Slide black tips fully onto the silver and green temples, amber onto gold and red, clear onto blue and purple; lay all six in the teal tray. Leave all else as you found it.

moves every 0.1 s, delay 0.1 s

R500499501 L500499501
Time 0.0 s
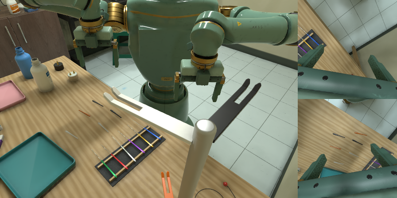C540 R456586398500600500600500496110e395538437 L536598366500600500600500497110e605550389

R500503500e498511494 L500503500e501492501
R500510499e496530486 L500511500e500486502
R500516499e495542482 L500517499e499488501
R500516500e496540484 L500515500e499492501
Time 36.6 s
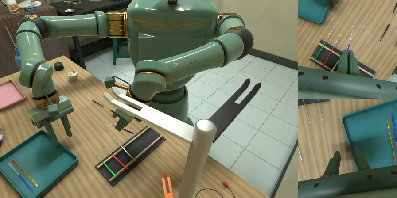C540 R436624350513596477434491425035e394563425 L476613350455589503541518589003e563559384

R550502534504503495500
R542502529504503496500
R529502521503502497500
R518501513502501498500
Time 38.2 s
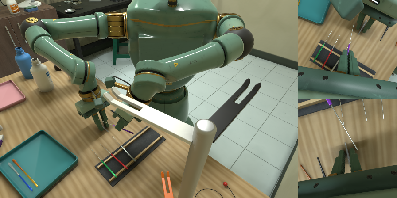C540 R459632365519597482430500428013e395565422 L476613350455589503542518589003e563559384

hold
hold
hold
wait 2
R500490501
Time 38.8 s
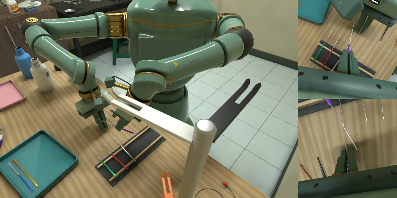C540 R459632365519597482430500428004e395565422 L476613350455589503542518589003e563559384

R499478501499499501500
R493470500494494506500
R486470499488489511500
R481475499484486514500
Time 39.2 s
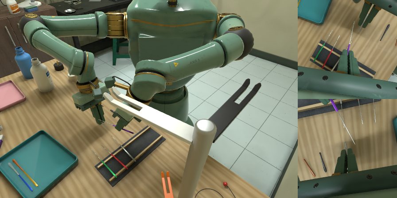C540 R456621365513596474437488423004e393561426 L476613350455589503542518589003e563559384

R479481498481485515500
R480485491480485514500
R485487485481486512500
R500491491488491507500
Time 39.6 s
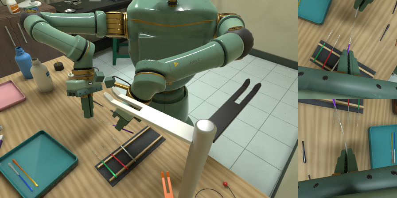C540 R448614361504586450460455420004e389562434 L476613350455589503542518589003e563559384

R512496501495496503500
R512498505
R505499503
hold
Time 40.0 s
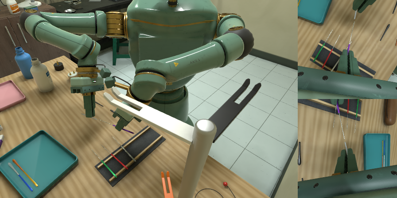C540 R451613362503584446464450421004e390561433 L476613350455589503542518589003e563559384

hold
hold
R501499500
R502498499
R502498500
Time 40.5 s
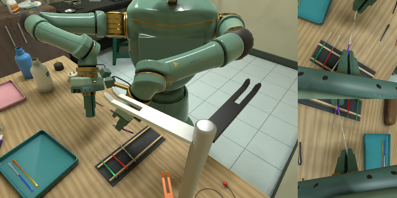C540 R451613361503584446464451421004e390561433 L476613350455589503542518589003e563559384

hold
hold
hold
R501498500
hold
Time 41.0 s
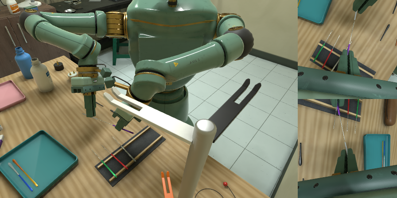C540 R452613361503584446464451421004e390561432 L476613350455589503542518589003e563559384

R501499500
R502499500
R502499500
R502499500
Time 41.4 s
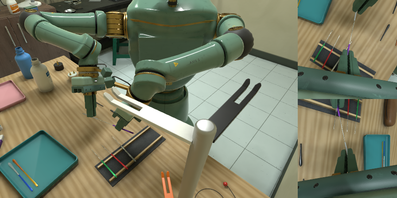C540 R452613361503584446464451421004e391561432 L476613350455589503542518589003e563559384

R502500499
R503500499
hold
hold
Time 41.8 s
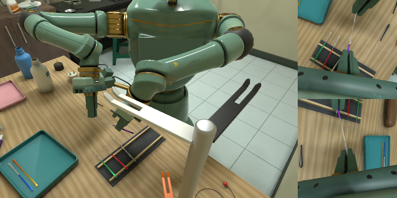C540 R453613361503584446464451421004e391560431 L476613349455589503542518589003e563559384

hold
R504499498
R509499496e507493489
R513499494
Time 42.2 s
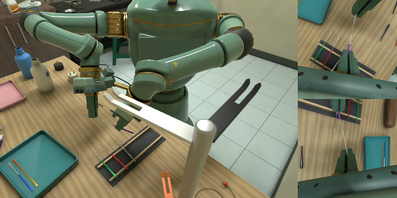C540 R455613360503584446464451421004e393559429 L476613349455589503541518589003e563559384

R516499493499500500500
R517500492
R518499492
R517499492
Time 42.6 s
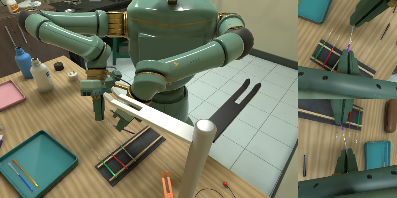C540 R461613357502584446463451421004e397557421 L477613349456590503542518589003e563559384

R517498493
R513499494
R511499495
hold
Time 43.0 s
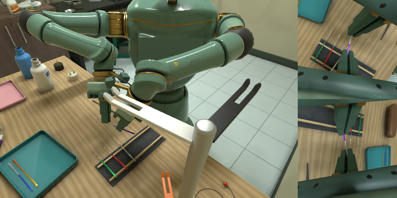C540 R466613354502584446463451421004e401556416 L477613349456590503541518589003e563559384

R504499499
hold
hold
R501499501
R499499502
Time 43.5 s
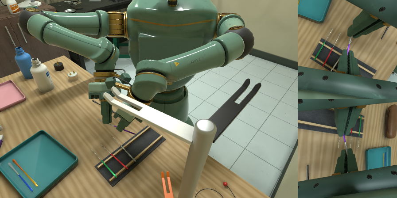C540 R466613354502584446463450421004e401556416 L477613349456590503541518589003e563559384

R497499502
R496499502
hold
hold
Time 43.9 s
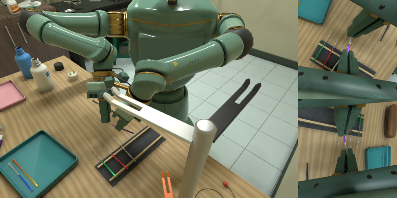C540 R465613355503584446464450421004e400556418 L476613350455589503541518589003e563559385

hold
L501499500501500500519
hold
hold
hold
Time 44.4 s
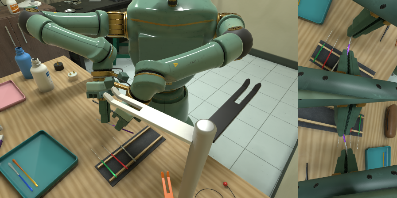C540 R465613355503584446464450421004e400556418 L476613350455589504541517590003e563559385

hold
hold
hold
hold
L508490499
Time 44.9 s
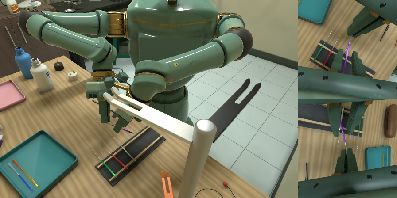C540 R465613355503584446464450421004e400556418 L476613349455589504541517590022e563559384

L516482495499502500509
L515481489495510499500
R499500501 L509486485493517497500e492506502
R493500499501500499500 L503493490495513497500e490508502
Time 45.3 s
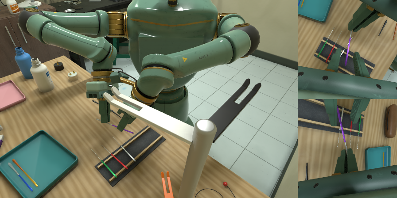C540 R465613355503584446464450421004e399556418 L481607346456590504550521584031e564558384

R486499495503501498500 L501498497498505499500e496505500
R473499490506503497500
R460499485509504496500 L500502499499501500507
R449500481511505494500 L498520494496508499500
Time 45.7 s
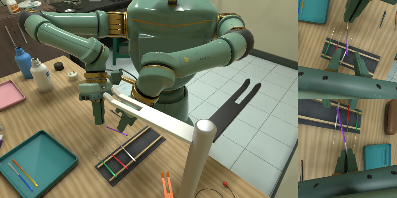C540 R456613351505587451460457419004e396558423 L482606344458591505557522579033e563559384

R444499479511505494500e494502510 L497537489493514499500
R442499478512506493500e499498503 L497538489493514499500
R442498478512506493500e504499493 L499526493495509499500
R442498478512506493500 L500512498497504500500
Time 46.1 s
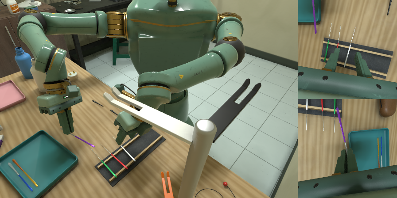C540 R433612341511594467450477416004e395559424 L481619340461592504570527566038e558569385

R444498478511505494500 L500504500499501500503
R450498480509505494500
R459499485508504495500
R473499490505503497500
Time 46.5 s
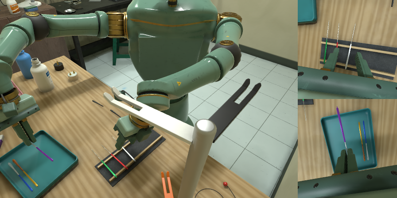C540 R411612332520596481443496418004e402560413 L481622340461592504571528564041e558569385

R485498494503502499500
R494499498
hold
hold
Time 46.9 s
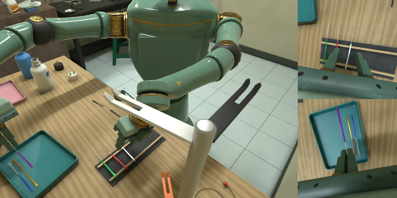C540 R405612329521597485441500419004e406560409 L481621340461592504571528564041e558569385

hold
R501510501500499500500 L500509499500500500474
R502521502500498500500 L500518499500499500472
R502531502500498500500 L500520499
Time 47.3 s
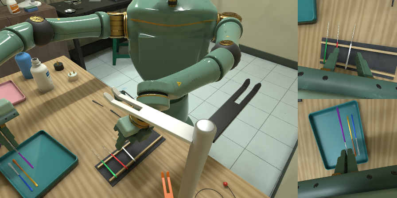C540 R405615330521597485442500419004e405562409 L481624339461592504571528565017e557572385

R502534502500498500500 L500515500
R502529502 L500508501
R501520501
R500509501
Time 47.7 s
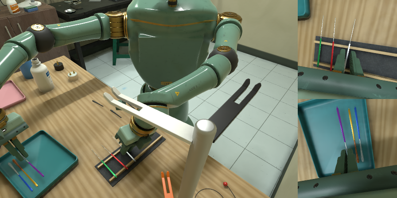C540 R406628330521597486444501417004e405568409 L481630339461592504571528565013e557574385

hold
hold
R501499501500500500510 L500500501500500500487
R501499501500500500508
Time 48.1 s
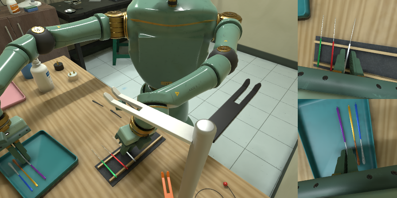C540 R406629330521597486444500417004e405568409 L481630339461592503571528565012e557574385

hold
R500499500
L501499500
hold
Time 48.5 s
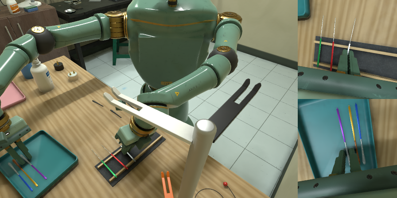C540 R406629330521597486444500417012e405568409 L481630339461592503571528565003e557574385

hold
L500499501
hold
R500497501
R502486503
R507476506499500500505
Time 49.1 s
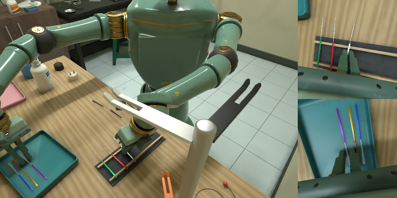C540 R406629330521597486444500417012e404567410 L481630339461592504571528565003e557574385

R523480518499501499500
R538490531498502498505
R546497539498503497500
R550500541498503497505
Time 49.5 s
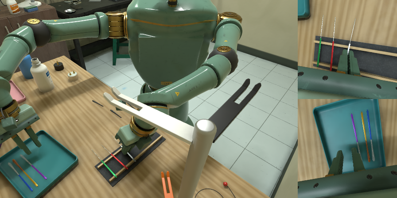C540 R417622339522596483442499419022e395564423 L481630339461592504571528565003e557574385

R551502541498503496500e485501530
R551502542498502496504e488501527
R551501542498502496500e491505521
R551501542498503496505e495506514 L500498501
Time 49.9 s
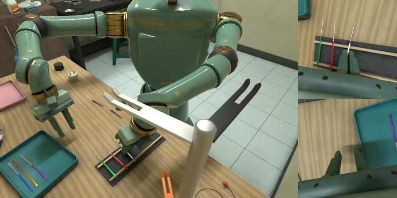C540 R438623357526594478439499421031e389566434 L481630339461592504571528565003e557574385

R551502539498503496500 L500491500
R549501536498502497503 L500481501500498500500
R541501523499502497500 L497474507500492500500
R533502511499502497500 L494471514501485500500e513471497
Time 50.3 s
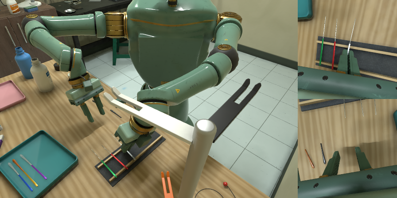C540 R458624373528592474435498424039e389567435 L481625340461592502569528567003e559570384

R526501517 L492474519501480500500e512468499
R519500530 L492481521501479499500e507472502
R511499525499500499500 L493486519501483499500e502477504
L496491513501488500500
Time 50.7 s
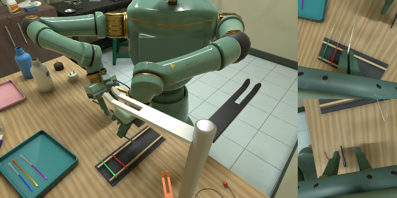C540 R467624382530592473434499425039e389567435 L477615347462592492548526584003e562558385

R500500501 L498496505501493500500
R500500500501500500500
L500499501
hold
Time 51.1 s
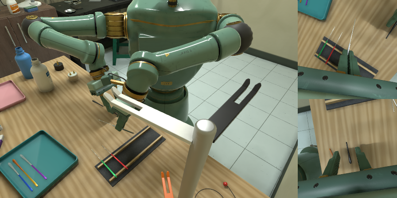C540 R468624383530591473434499425039e389567435 L476613349463592490540525588003e562556386

hold
R501508500500500500476
R502516500500500500474
R501517500
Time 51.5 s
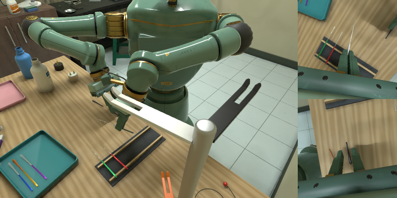C540 R468628383530591473434500425013e389568434 L476613349463592490540525588003e562556386

R501513500
R500507501
hold
R500500501500500500487
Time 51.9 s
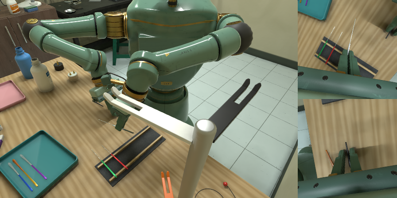C540 R468631383530591473434500425013e389570433 L476613349463592490540525588003e562556385

hold
hold
hold
R499488497
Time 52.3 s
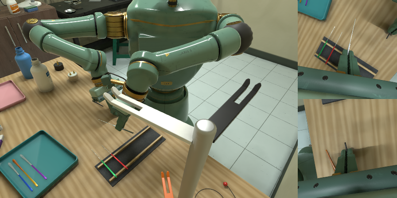C540 R468631383530591473434500425003e389570433 L476614349463592490540525588003e562556385

R496476493499500501500e500489502
R485470487494496505500e498486509
R473471482488491510500e495492516
R462476476482488514500e493499523
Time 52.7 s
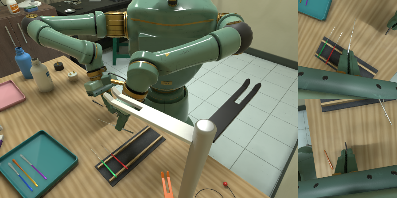C540 R462620378526591466439488421003e388565437 L476613349463592490540526588003e562555386

R457481473479486515500
R462484474479487514500
R472487477481489511500
R491492481488493507500
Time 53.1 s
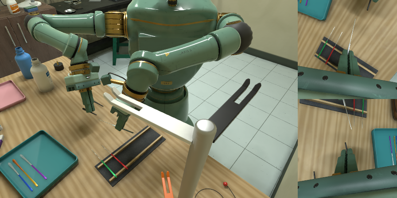C540 R447613366518581445460455420003e385568447 L476613349463592490540525588003e562555386

R507496487495497503500
R510498493
hold
hold
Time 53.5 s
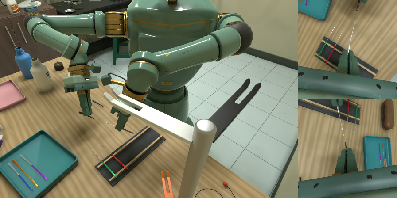C540 R449612362518579442463450421003e386567444 L476614349463592490540525588003e562555386

hold
hold
R504499499
R507499498
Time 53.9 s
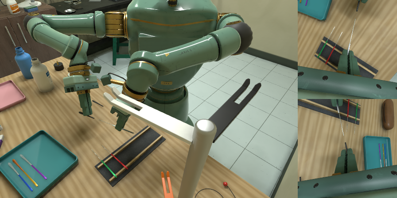C540 R449612362518579442463450421003e386567443 L476613349463592490540525588003e562555386

R507499498
R506498499
hold
R501499500
